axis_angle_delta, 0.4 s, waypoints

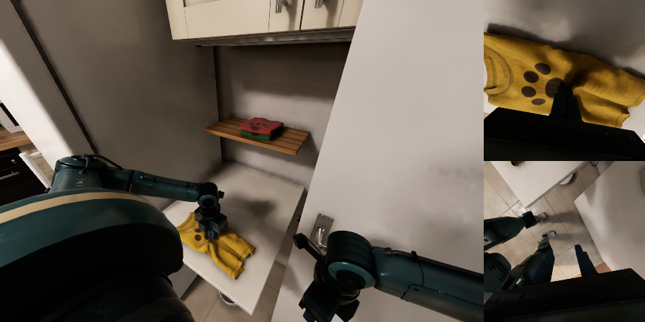R 306 19 983, 0 1 -100, 98 -18 0, 40. L 314 381 888, 0 3 -100, 14 -99 -4, 3. Base. Head 40 32. Camera 98 57 1450, 65 54 -53, 64 -77 0

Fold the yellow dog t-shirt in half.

right position: 0.0 0.0 0.0
left position: 0.0 0.0 -0.9; rotation: 0.64 -0.01 -0.77 0.1; gripper: 0.1
base: 0.0 0.0 0.0
